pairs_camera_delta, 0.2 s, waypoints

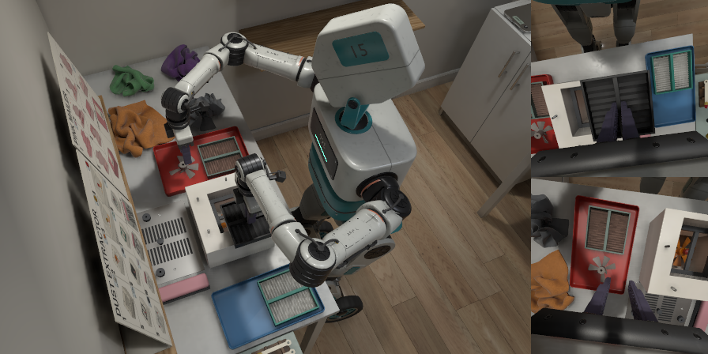R -262 -73 1490, -3 55 84, 35 79 -51, 41. L -46 120 1364, -2 56 83, 36 78 -51, 9. Base. Camera 1386, 3 -55 -84

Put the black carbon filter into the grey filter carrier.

R: position x=+0 y=+0 z=+0 rotation rx=+0.2 ry=+0.0 rz=-0.2 | L: position x=-30 y=-34 z=+21 rotation rx=+0.6 ry=-0.9 rz=-0.6 grip=-9 | base forward=+0 left=+0 turn_left=+0.0
